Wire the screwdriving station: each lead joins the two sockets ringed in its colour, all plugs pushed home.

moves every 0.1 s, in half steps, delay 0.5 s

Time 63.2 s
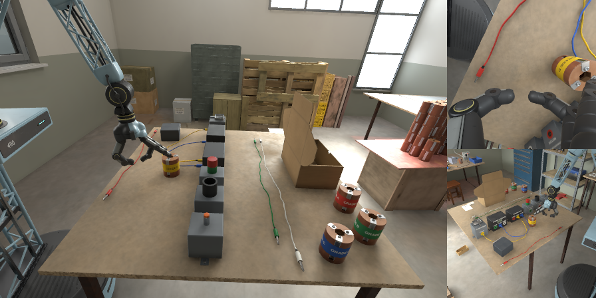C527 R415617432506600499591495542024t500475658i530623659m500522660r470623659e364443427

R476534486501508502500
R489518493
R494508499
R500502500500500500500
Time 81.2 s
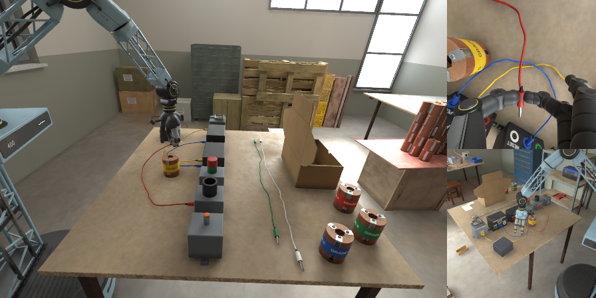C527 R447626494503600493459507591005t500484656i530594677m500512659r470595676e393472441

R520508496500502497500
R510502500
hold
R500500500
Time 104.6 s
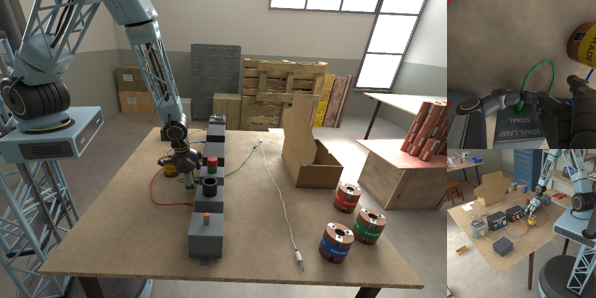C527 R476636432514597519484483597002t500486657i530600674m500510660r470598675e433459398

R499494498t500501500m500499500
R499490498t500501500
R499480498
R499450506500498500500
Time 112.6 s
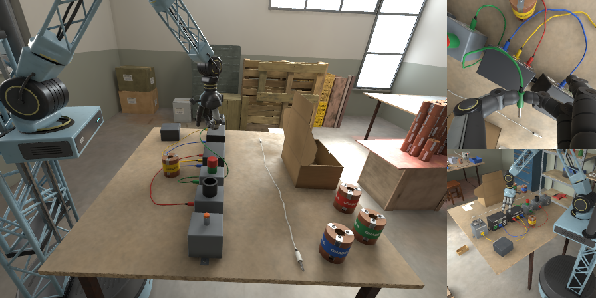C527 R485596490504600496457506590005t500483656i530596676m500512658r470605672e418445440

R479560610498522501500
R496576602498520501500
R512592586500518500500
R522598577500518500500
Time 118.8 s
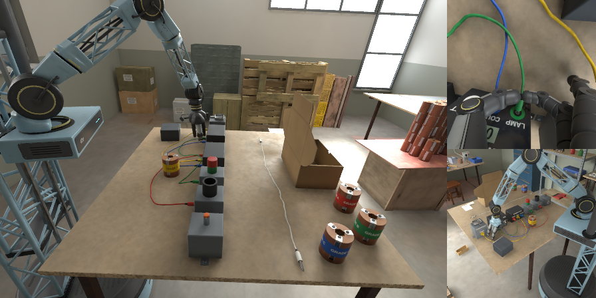C527 R473636541512599492484510598001t500486658i530597676m500511660r470596676e428474489

R528500500
hold
R526498500
R513500500
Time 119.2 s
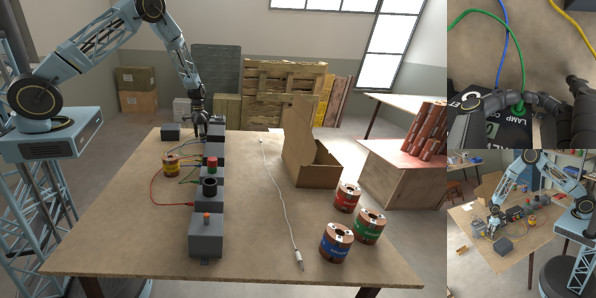C527 R475636541511599491484510598001t500486657i530595676m500511660r470595676e429475489

R499500498
R494500499
R496500498
Rt500513491i500507497m500477483r500508496
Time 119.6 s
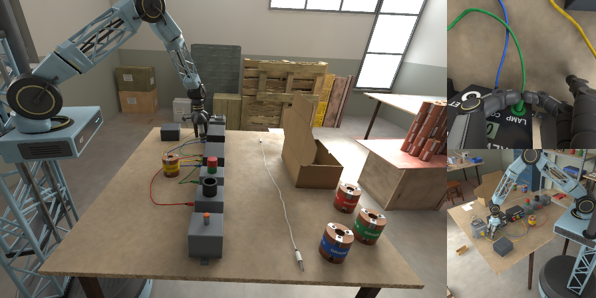C527 R475636541512599492484510598001t500486657i530595676m500511660r470595676e429475489

R499500498t500500497i500519489m500496494r500520489
R497500500t500490500i500519488m500510499r500522487
R494500499t500488501i500516489m500512500r500520487
R494498499t500488501i500514490m500514501r500514489
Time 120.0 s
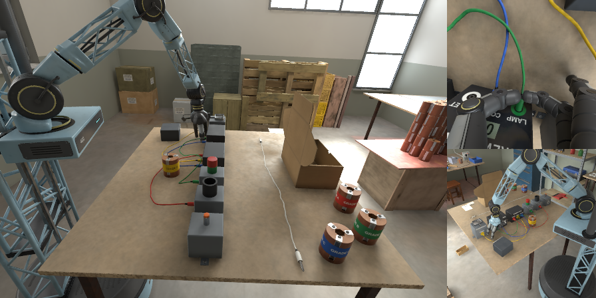C527 R475636541512599492484510598001t500487658i530595676m500511660r470595676e428474489

R497498497t500490502i500509493m500507501
R500498497500500500500t500492502i500507495m500502501r500508493
R500496500t500494501r500506495
R500494503i500505496m500499500r500507494
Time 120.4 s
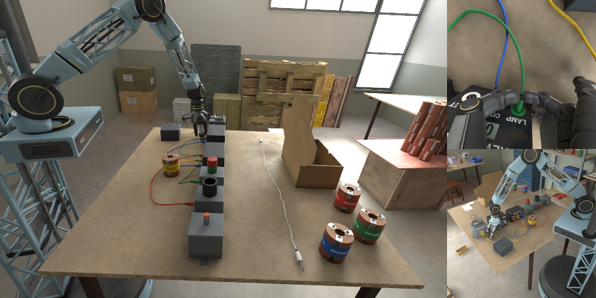C527 R474636541512599492484510598008t500483657i530612666m500514658r470614666e428474489

R498490501t500498501m500499500r500507493
R493474501503502500500t500502500i500502498r500506494
R486454499503504500500t500505500r500508493
R480422485503514500500r500511490
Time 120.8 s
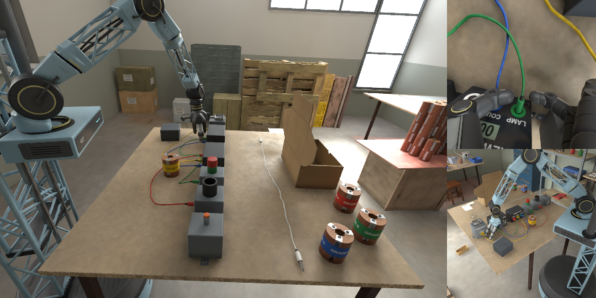C527 R474636540512599491484511598028t500472658i530621660m500524660r470620661e427474489

R479398471503526500500r500509491
R486388452503534500500r500503497
R498396434501538502500
R521422413501542504500
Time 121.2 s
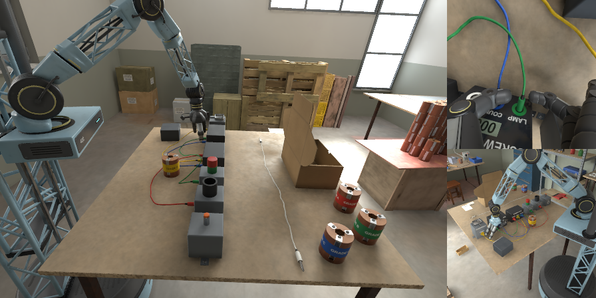C527 R473632540512599490485511598029t500471658i530625657m500523660r470617664e425470488

R544452396501544504500
R559480389500546503500
R565492390501548502500
R567498390501550502500
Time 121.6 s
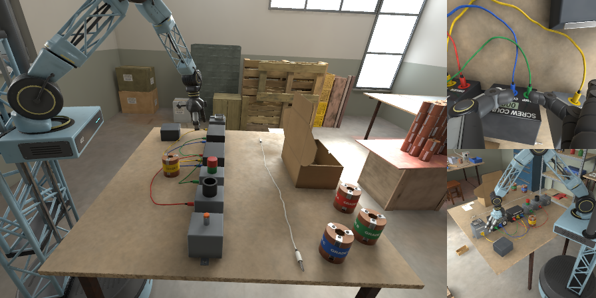C527 R469612533511599490504509599025t500475658i530625657m500523660r470624658e415455476

R569500389501552502500
R567500390503554500500
R565500390502556499500
R566500388502556499500
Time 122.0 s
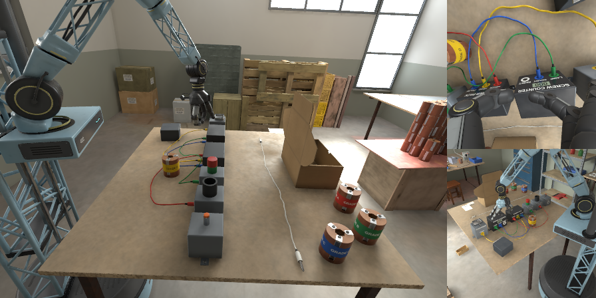C527 R479603512505599489535509593025t500475658i530625657m500523660r470624658e416450464

R567500390502556499500
R567500390502556499500
R567498390502558499500
R567500390502558499500
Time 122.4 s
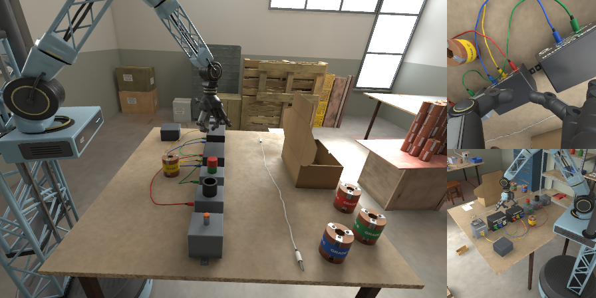C527 R493603489500599490568507573025t500475658i530625657m500523660r470624658e422451456

R567500390502558499500
R566500388503558497500
R566498388502558496500
R565500390500558497500
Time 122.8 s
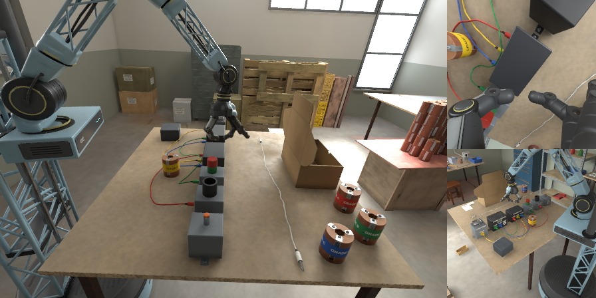C527 R508603466497600492592506539025t500475658i530625657m500523660r470623658e429455448

R566500391500558497500
R567500390500558497500
R566500388501556494500
R566502391501554494500
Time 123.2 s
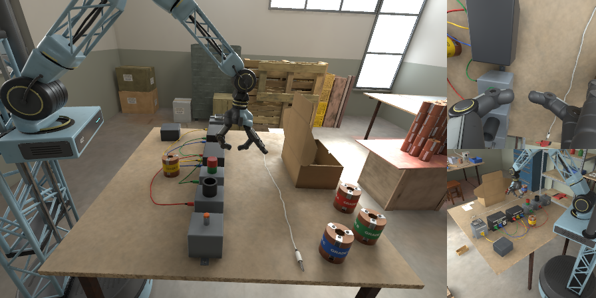C527 R522602442494600496600505496025t500475658i530625657m500523660r470623658e438460440

R564504393499554496500
R564514393499552496500
R563528394499550496500
R558544395499548496500
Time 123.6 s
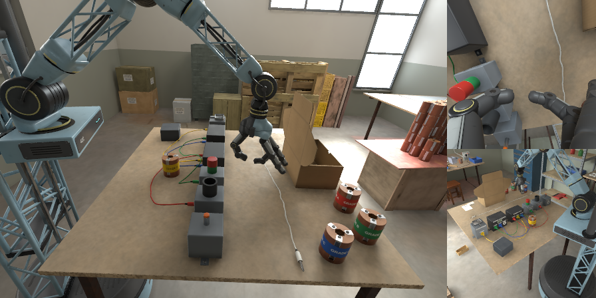C527 R537602419494600499589505455025t500475658i530625657m500523660r470623658e446469432

R557556399499546496500
R553568407499544496500
R550574410497542497500
R547578412497540497500
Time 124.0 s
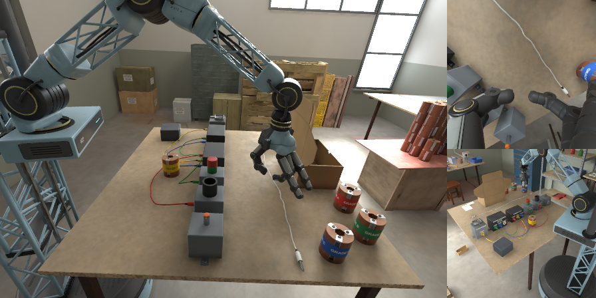C527 R551604396496600500565503424025t500475658i530625657m500523660r470623658e456483423

R545578419499536496500e527614426
R538574430499528496500e515606423
R533570439499520496500e510606430
R527562454500514497500e503604443
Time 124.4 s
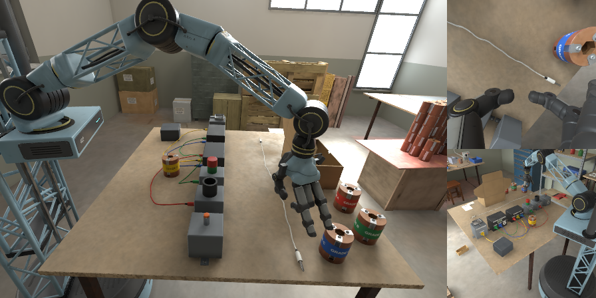C527 R562617376498600501536502407025t500475658i530625657m500523660r470623658e466504411

R518554472e499582464
R503540485e499538483
R483524496e497478500
R466512497e495436509
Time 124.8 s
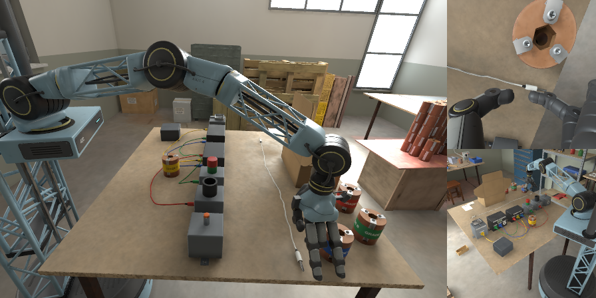C527 R571632359499600501512501401025t500475658i530625657m500523660r470623658e470529396

R453502497499500498500e493416511
R448500496e489418509
R445498496e487424506
R443498497e487434503
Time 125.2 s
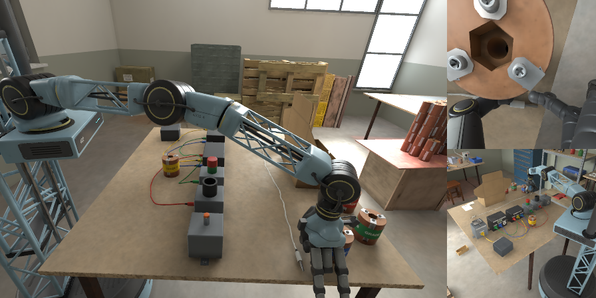C527 R574643354499600501507501400025t500475658i530625657m500523660r470623658e470538391

R443498497e485440504
R448498496e486450501
R456498497e489462499
R470494499500498503500e489472499
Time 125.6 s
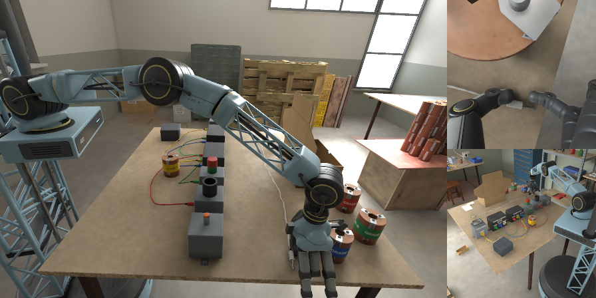C527 R564644353500600501507501400025t500475658i530625657m500523660r470623658e468521393

R490480500498490501500e493480498
R503472500500478500500e493484495
R504478502501458502500
R501490502501440502500
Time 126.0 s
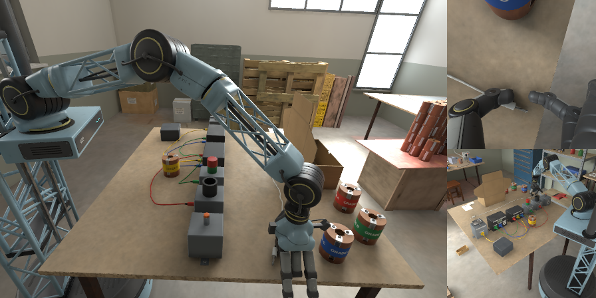C527 R553644352500600501507501400025t500475658i530625657m500523660r470623658e464510393

R500494500500434500500
R498494501500434500500
R500494503500434500500
R498496501500446500500
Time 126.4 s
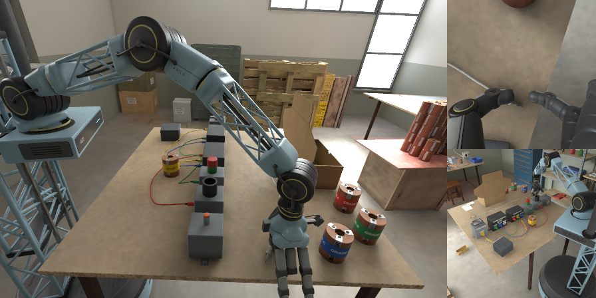C527 R551640352500600500519500402025t500475658i530625657m500523660r470623658e463506392

R497498500500470500500
hold
hold
hold
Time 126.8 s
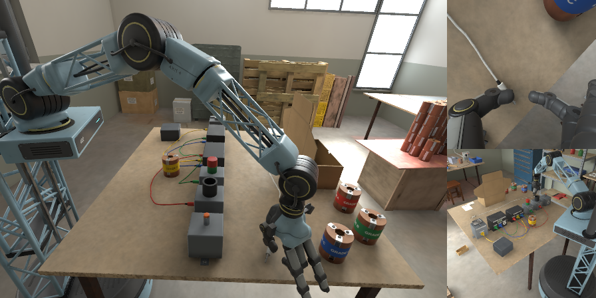C527 R551638352500600500563500422025t500475658i530625657m500523660r470623658e461505388

R498498501501474502500
R497496503501448502500
R495496504500436500500
R494496505500440500500
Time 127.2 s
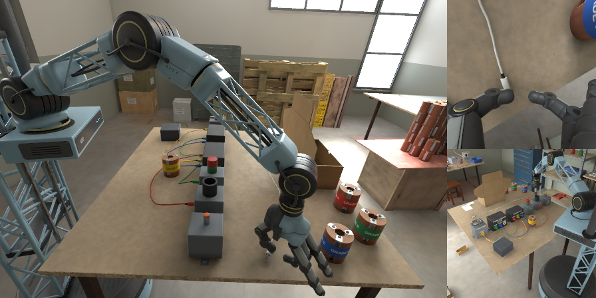C527 R550638352500600500577500436025t500475658i530625657m500523660r470623658e460504387

R488496507500458500500
R482496507500480500500
R485496507500492500500
R492496506
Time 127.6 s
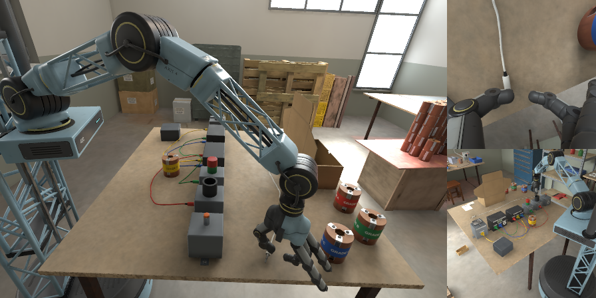C527 R550638352499600500590501456025t500475658i530625657m500523660r470623658e459504384

R497500503
hold
hold
hold
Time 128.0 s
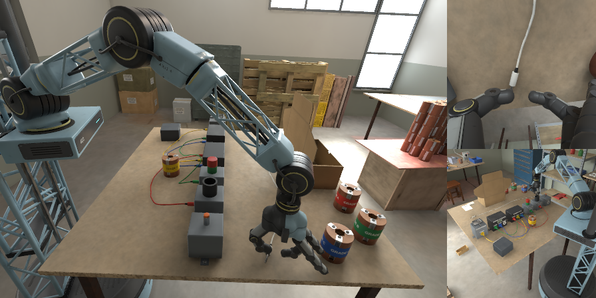C527 R547637354500600500598500481025t500475658i530625657m500523660r470623658e457500383

R499504508500508500500
R498508520500516500500
R498510525500522500500
R498512523500526500500
R497516518500524500500
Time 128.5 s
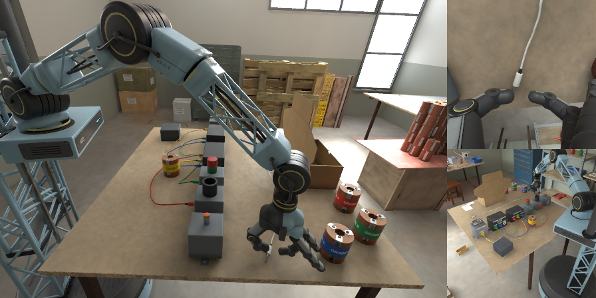C527 R547637354500600500598500482025t500475658i530625657m500523660r470623658e457500383

R497522515499520498500
R499524508
R500522503500504500500t500501500m500498500r500501499
R501516502t500505500m500495500
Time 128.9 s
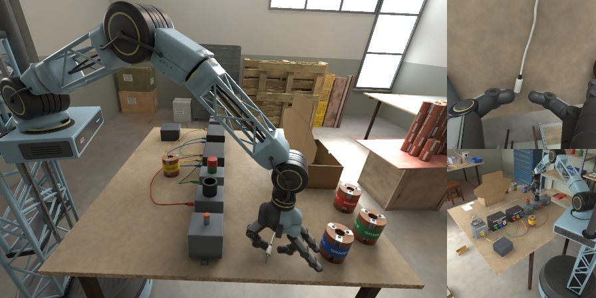C527 R546638358500600500595500470025t500475658i530625657m500523660r470623658e458500386

R500508500m500495500
R500506500m500495500
R500506500t500503500m500495500
Rt500503500m500495500
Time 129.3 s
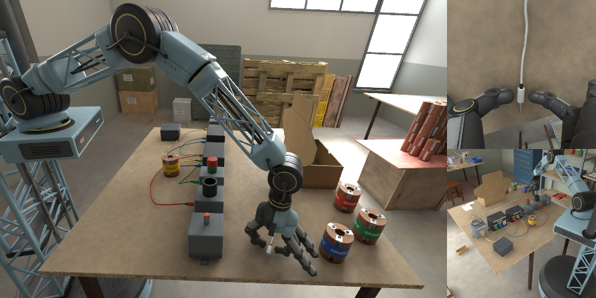C527 R546643361500600500591500459025t500475658i530625657m500523660r470623658e460502388

Rt500503500m500495500
Rt500503500m500496500
Rt500502499i500499501m500495498
Rt500510494i500495505m500484490r500499501
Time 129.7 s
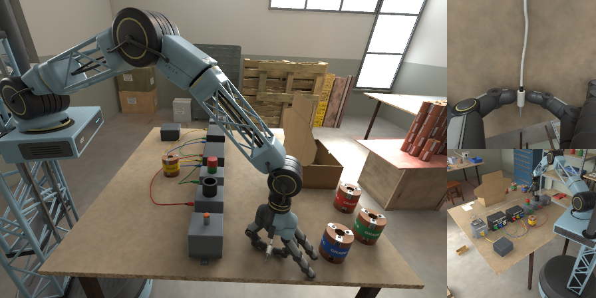C527 R546644361500600500591500458015t500479658i530625657m500517660r470622659e460502388

Rt500517489i500493506m500473481r500495504
Rt500518488i500493506m500471479r500492507
Rt500519489i500490508m500471480r500491507
R497500503t500519489i500490508
R495482509501498502500i500490507r500492506
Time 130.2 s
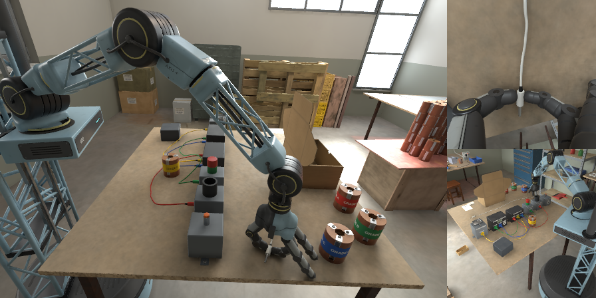C527 R546644361500600500591500458009t500481657i530624657m500513659r470622659e460502388

R491460520500494503500t500519489i500491506r500492506
R484434547500484503500m500471479r500492505
R474418573501474502500i500494504r500493505
R467414589500466500500i500493504
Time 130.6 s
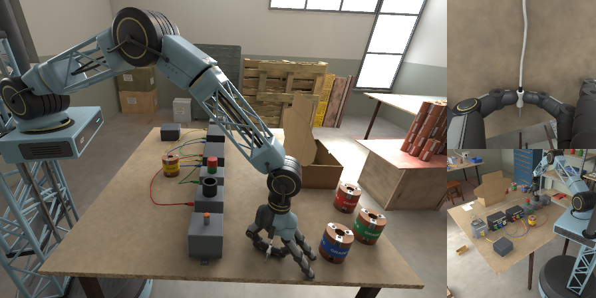C527 R546644361501600499591499458005t500482656i530618663m500511658r470618663e460502388

R464418595500462500500r500495503
R465424602500456500500i500497502r500501499
R463426603500454500500i500497501
R461428604500452500500r500500499e451430525
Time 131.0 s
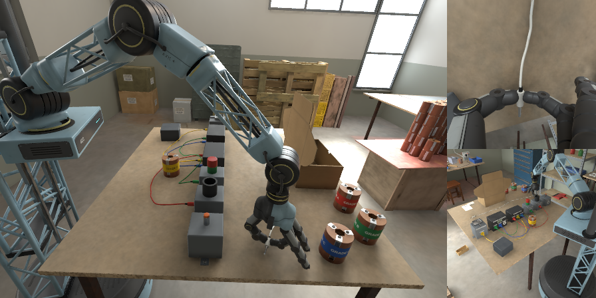C527 R544635368501600499594499466005t500483657i530608670m500511659r470608670e455489393

R460432606500448500500i500499500r500497502e450436521
R460434606502446499500i500497501r500495503e451442522
R457436605503446500500i500496502r500494503
R444440598503446500500r500498501
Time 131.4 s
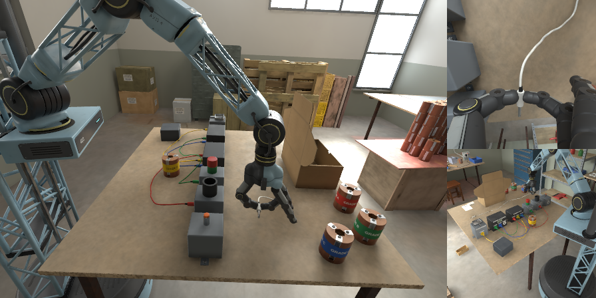C527 R536618388503600499600497494005t500483657i530602673m500511659r470605672e445471402

R428446588503444500500i500497501r500498501
R405458570503444500500r500498501
R388472553503446500500
R376486532503446500500
